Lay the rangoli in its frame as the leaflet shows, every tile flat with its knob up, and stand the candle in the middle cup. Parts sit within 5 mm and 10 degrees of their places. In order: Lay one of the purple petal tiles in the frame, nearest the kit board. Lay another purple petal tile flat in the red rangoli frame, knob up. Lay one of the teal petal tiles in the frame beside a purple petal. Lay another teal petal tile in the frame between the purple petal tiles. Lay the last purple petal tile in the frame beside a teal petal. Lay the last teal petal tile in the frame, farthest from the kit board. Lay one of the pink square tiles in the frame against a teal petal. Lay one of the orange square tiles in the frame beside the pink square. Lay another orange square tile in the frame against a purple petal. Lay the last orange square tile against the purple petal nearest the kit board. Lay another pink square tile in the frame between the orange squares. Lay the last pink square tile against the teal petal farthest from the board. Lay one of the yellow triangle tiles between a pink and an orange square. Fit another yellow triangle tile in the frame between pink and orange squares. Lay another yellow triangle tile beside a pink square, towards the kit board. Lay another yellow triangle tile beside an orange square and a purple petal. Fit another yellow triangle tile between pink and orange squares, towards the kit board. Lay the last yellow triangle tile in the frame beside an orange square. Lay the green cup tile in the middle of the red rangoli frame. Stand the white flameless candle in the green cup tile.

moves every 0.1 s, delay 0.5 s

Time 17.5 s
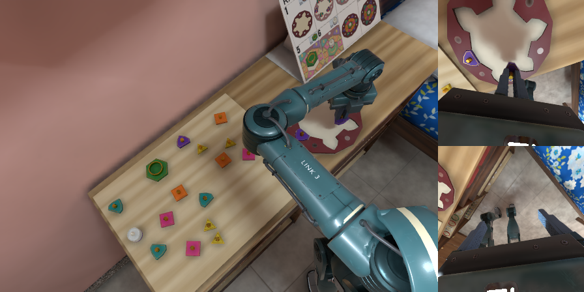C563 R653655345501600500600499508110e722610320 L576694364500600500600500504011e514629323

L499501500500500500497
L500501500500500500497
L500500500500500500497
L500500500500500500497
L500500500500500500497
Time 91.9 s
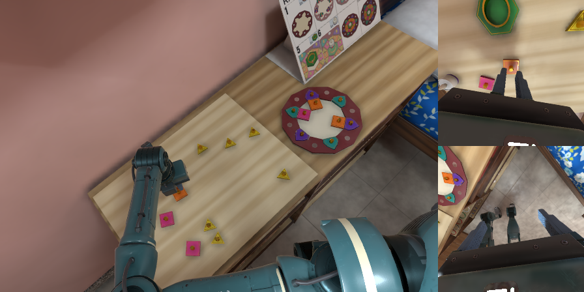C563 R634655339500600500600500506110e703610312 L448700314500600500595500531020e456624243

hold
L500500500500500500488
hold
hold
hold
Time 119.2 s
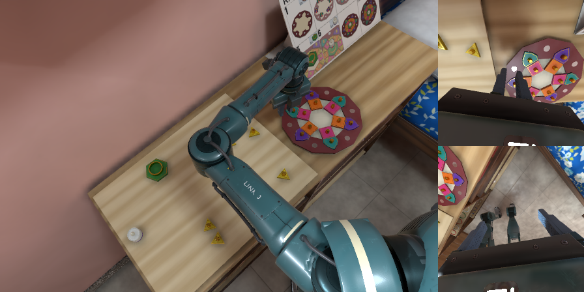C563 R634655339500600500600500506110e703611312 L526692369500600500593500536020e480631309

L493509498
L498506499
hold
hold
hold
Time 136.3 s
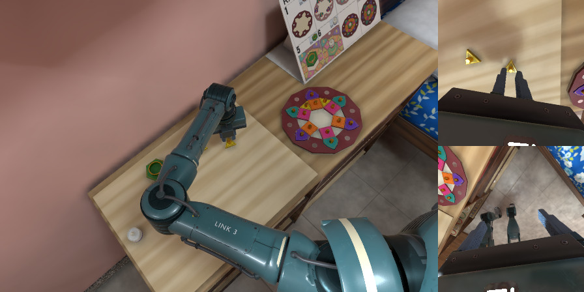C563 R634655339500600500600499506110e703610312 L487701354500600500599500516020e463631284

hold
L500500500500500500488
hold
hold
hold
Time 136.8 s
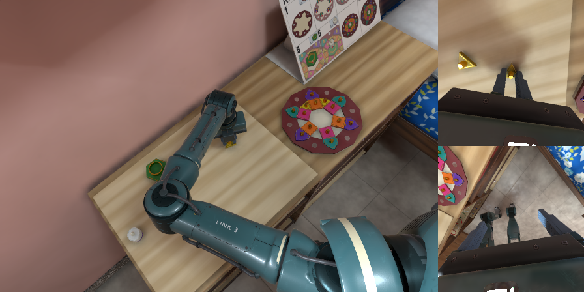C563 R634655339500600500600499506110e703610312 L487706354500600500599500516020e463633285

L500499500
L500494500500500500497
L501487501500500500497
L508476502500499500504
L518470505500496500500
L531472510499494500500
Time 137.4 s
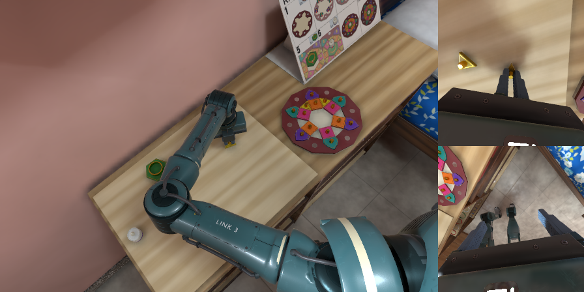C563 R634655339500600500600499506110e703610312 L487706354500600500599500516011e463633285

L543479514499493500500e512495526
L549489515500492500500e516496531
L551495515500491500500
L552498516500491500500
L552500517500492500500
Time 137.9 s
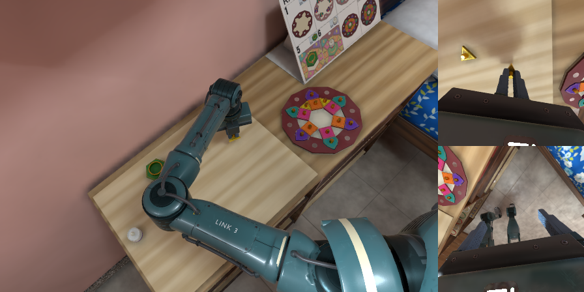C563 R634655338501600500600499506110e703610312 L495694356500600500598500522011e464630288

L551504516500492499500
L550507516500492499500e530504530
L543513514500492500500e529504526
L537518512500492500500
L523519507500493500500
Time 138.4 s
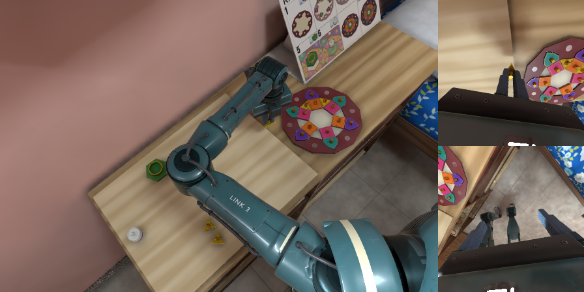C563 R634655339501600500600499506110e703610312 L526691365500600500592500538011e476630305

L509516503501495500500
L502511501
L500505500
L500502500
hold
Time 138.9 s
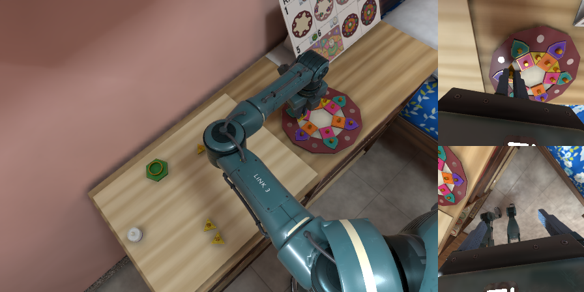C563 R634655339500600500600500506110e703611312 L545698370500600499586501550011e492634318

hold
hold
L501501500
L501503500
L501506500
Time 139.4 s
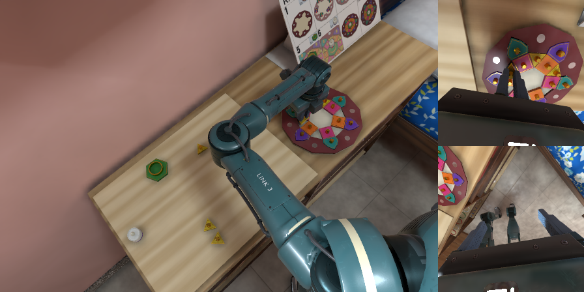C563 R634655339500600500600499506110e703611312 L546701370500600500585500552011e492636318

L500508500
L500508500
L500508500
L500506500500499500500
L500505500
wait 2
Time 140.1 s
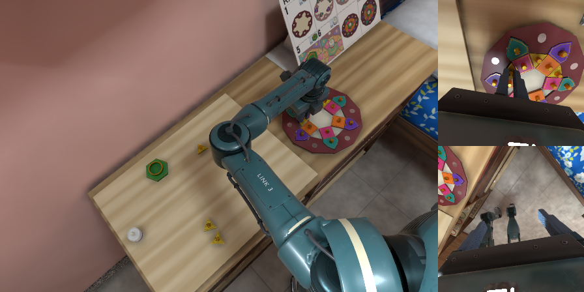C563 R634655339500600500600500506110e703611312 L546704370500600500585500552011e493637318

hold
L500500500500500500510
L500500500500500500509
hold
hold
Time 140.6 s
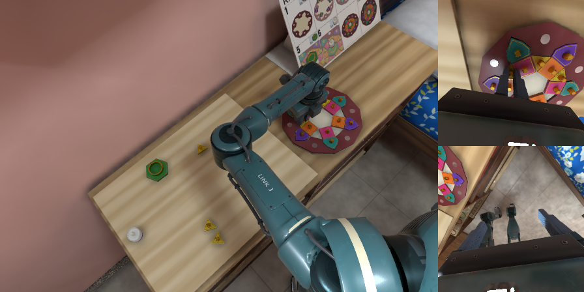C563 R634655339500600500600500506110e703611312 L546707370500600500585500553011e493638318

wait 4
L500497500
L500491499
L497481499500501500500
L492471498
L480470494500502500500
L464477489500503500500e473485480
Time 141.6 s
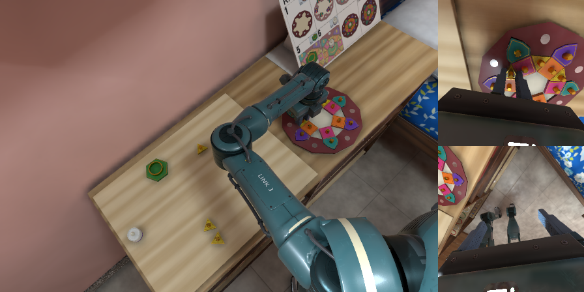C563 R634655339500600500600499506110e703611312 L546706370500600500585500553020e493638318

L453487487500503500500e470489475
L449495486499503500500e471494472
L449499486499504500500
L448499486500504500500
L448501485500503500500
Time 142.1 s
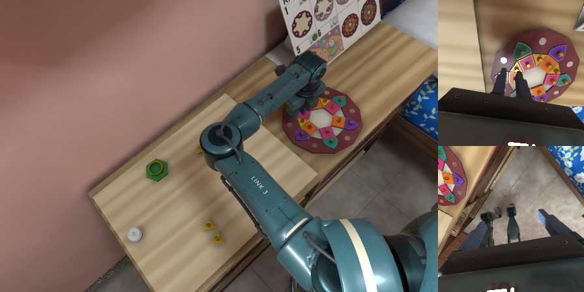C563 R634655339500600500600500506110e703610312 L537693368500600501587500550020e485632313

L449501486500503500500
L449500486500504500500
L449500486500503500500e486495472
L449500486500503500500e489495476
L450500487500503501500e491495478
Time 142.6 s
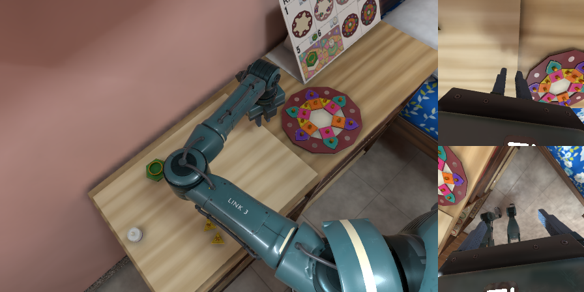C563 R634655338500600500600500506110e703611312 L508692361500600500590500544020e469630296

L451502487500503501500
L455505488500504500500
L467509490500503500500
L481512495500502501500
L491511498
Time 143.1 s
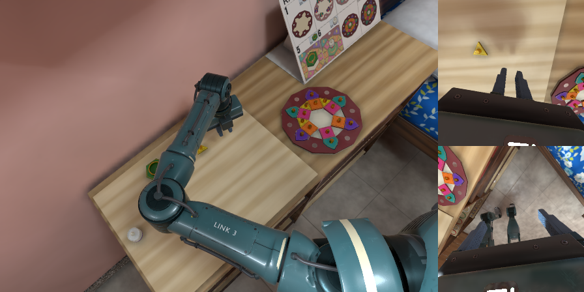C563 R634655339500600500600500506110e703610312 L480692354500600500592500539020e461628282

L497507500
hold
L501501500
hold
hold
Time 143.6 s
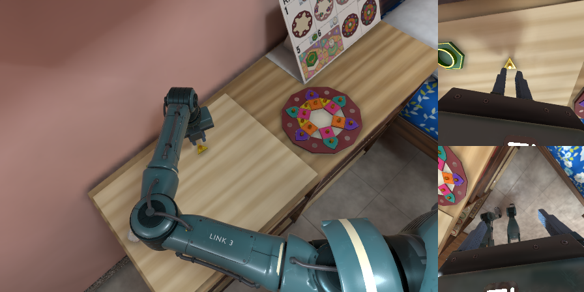C563 R634655339500600500600500506110e703610312 L464697351500600500594500534020e459629277

hold
L500505500
L501510499
L501515499
L500518500
L500515500
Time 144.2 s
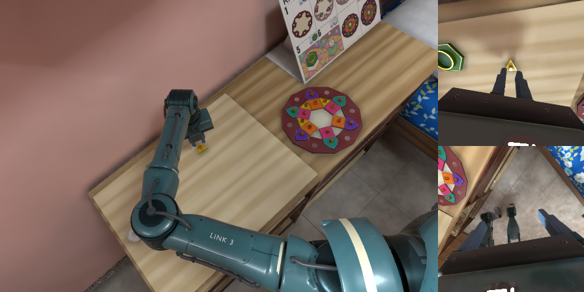C563 R634655339500600500600499506110e703610312 L464697351500600500594500534020e460629277

L500510500
L500504500
hold
L500500500
hold
